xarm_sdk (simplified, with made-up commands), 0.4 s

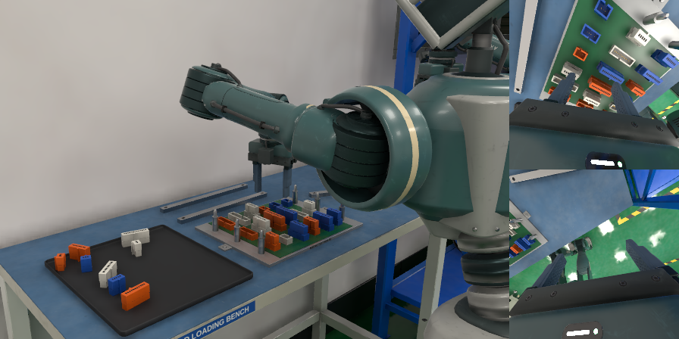R 363 -357 272, -1 0 -100, -12 -99 0, 110. L 495 68 90, 0 -1 -100, -88 -48 0, 67. Base. Camera -439 720 483, 81 -52 -29, -54 -84 1
right.set_servo_cartesian([362.6, -356.7, 271.9, 179.9, 0.3, -7.2])
right.set_gripper_position(850)
left.set_servo_cartesian([494.9, 67.9, 89.9, 179.9, -0.5, -61.5])
left.set_gripper_position(517)
base.move(0.0, 0.0, 0.0)

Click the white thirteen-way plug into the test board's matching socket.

right.set_servo_cartesian([362.5, -356.6, 271.6, 179.8, 0.3, -7.2])
left.set_servo_cartesian([514.4, 194.8, 89.4, 180.1, -0.2, -39.8])
base.move(0.0, -0.1, 0.0)
